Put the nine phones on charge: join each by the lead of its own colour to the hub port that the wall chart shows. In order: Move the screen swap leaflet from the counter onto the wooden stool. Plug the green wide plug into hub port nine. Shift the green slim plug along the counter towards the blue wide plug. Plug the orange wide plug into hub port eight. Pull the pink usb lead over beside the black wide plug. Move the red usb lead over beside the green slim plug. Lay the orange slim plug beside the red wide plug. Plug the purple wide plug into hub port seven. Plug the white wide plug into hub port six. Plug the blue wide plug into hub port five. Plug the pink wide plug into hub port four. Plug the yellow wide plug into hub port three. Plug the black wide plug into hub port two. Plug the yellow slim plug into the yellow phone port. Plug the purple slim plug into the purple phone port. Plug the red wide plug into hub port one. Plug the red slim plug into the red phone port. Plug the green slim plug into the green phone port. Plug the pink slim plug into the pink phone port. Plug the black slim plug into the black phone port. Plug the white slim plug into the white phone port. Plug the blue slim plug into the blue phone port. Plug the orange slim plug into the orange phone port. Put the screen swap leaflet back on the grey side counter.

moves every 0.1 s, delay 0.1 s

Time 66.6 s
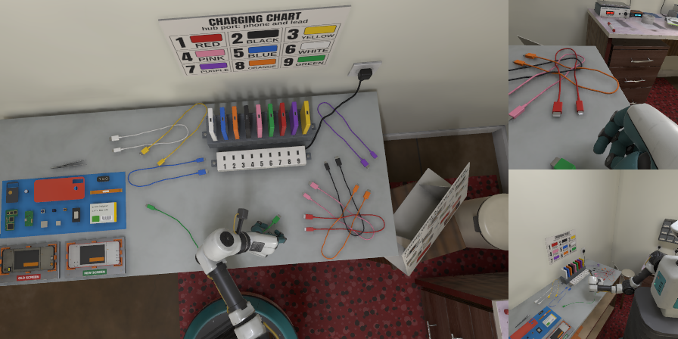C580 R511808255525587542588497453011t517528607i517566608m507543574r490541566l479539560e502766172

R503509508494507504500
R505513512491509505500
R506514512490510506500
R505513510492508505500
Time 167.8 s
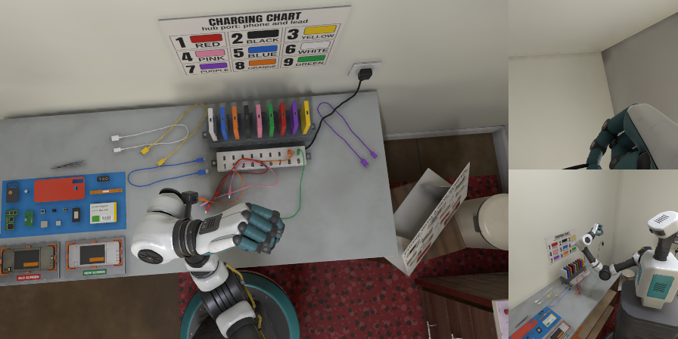C580 R511663247591519464537424553000t517538606i520548607m507545562r490543556l478542551e479737216

B500500497
B500500487
B499499473
B499499466
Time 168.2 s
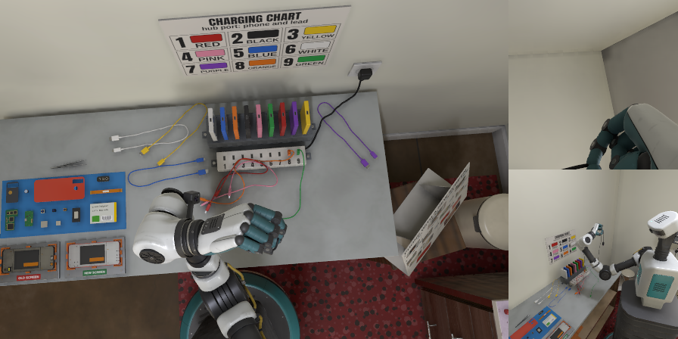C580 R512663247591519463538424553000t517538606i520548607m507545562r490543556l478542551e480737216

B499499471
hold
hold
hold
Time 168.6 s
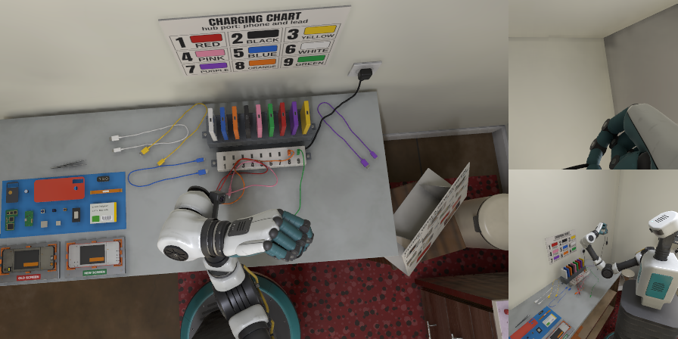C580 R522663243587519456542424550000t517538606i520548607m507545562r490543556l478542551e487737215

hold
hold
hold
R489507497499504497500
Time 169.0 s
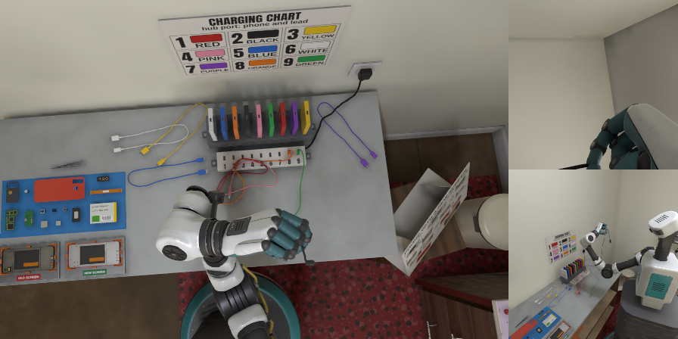C580 R521663244588519456542424550000t517538606i520548607m507545562r490543556l478542551e487737215

R478514495497508494500
R466523494495512490500
R458529493493516488500t502506497i501493496
R454534492493518487500i501494496
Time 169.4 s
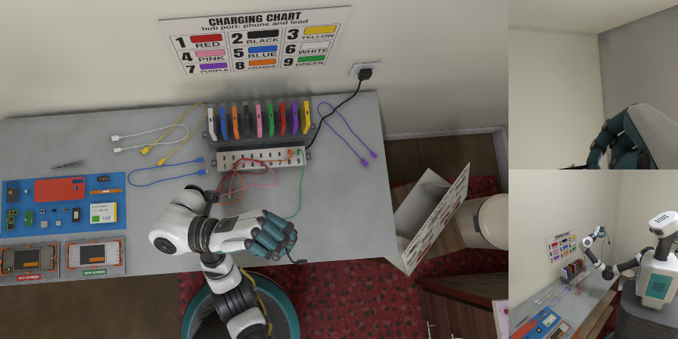C580 R513668242584510447541423549000t517538606i520548607m507545562r490543556l478542551e485740211

R453538492493518486500t501507496i501493495
R456544493492517485500t502509495i502492494
R461549493491516486500t502510495i502491493
R472556494489514487500t502511494i502490492
